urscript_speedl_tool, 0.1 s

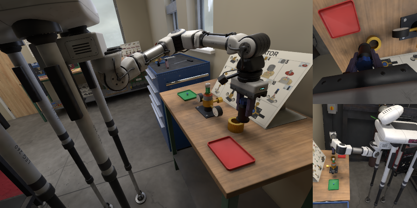R 272 318 462, -1 100 1, -22 -1 98, 35. Base. Camera 1282, -8 46 89, 99 17 0

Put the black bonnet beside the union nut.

speedl(in_tool([-0.015, -0.156, 0.138, 0.00, 0.00, 0.00]), a=5)
rq_move(255)
set_base([0.000, 0.000, 0.00])
